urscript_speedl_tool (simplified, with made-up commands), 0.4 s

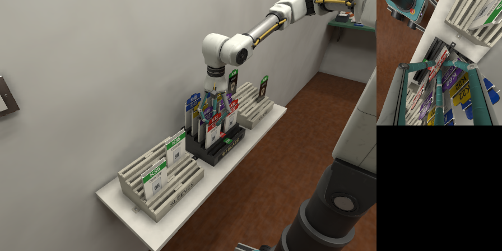R 101 527 719, 3 100 1, -78 2 63, 21, tips 0 -18 200, 15 9 199, -14 8 199. Base. Camera 698, 0 60 80, 100 0 0

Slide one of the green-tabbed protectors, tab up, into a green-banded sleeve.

speedl(in_tool([-0.030, 0.005, -0.160, 0.00, 0.00, 0.00]), a=5)
rq_move(224)
set_thumb([0.000, 0.000, 0.000])
set_index([0.000, 0.000, 0.000])
set_middle([0.000, 0.000, 0.000])
set_base([0.000, 0.000, 0.000])
